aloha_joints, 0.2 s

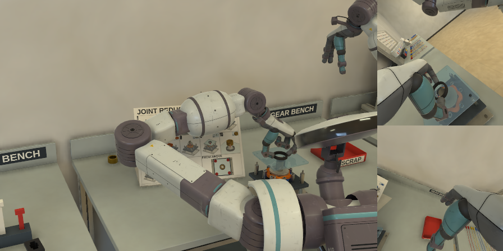R joints 149 41 -56 92 -102 113 -135, 719 -221 459, 0 0 -100, 100 0 0, 119, tips 21 -13 152, 30 130 154, 6 130 155. L joints 142 46 -85 119 113 -60 -10, 593 0 150, 1 -2 -100, -11 99 -3, 29, tips 24 -25 134, 24 -92 136, 9 -56 78. Torso joints 248. Base. Camera -960 575 959, 91 -14 -39, -14 -99 2
[2.477, 0.808, -1.483, 2.079, 1.964, -1.055, -0.183, 0.24, 0.024, -0.025, 0.134, 0.024, -0.092, 0.136, 0.009, -0.056, 0.078, 2.594, 0.723, -0.978, 1.614, -1.784, 1.973, -2.359, 1.00, 0.021, -0.013, 0.152, 0.030, 0.130, 0.154, 0.006, 0.130, 0.155, 0.248, 0.000, 0.000, 0.000]

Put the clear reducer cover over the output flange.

[2.467, 0.802, -1.488, 2.075, 1.965, -1.057, -0.181, 0.11, 0.024, -0.034, 0.132, 0.025, -0.083, 0.134, 0.009, -0.056, 0.078, 2.595, 0.723, -0.978, 1.615, -1.784, 1.973, -2.359, 1.00, 0.021, -0.013, 0.152, 0.030, 0.130, 0.154, 0.006, 0.130, 0.155, 0.248, 0.000, 0.000, 0.000]
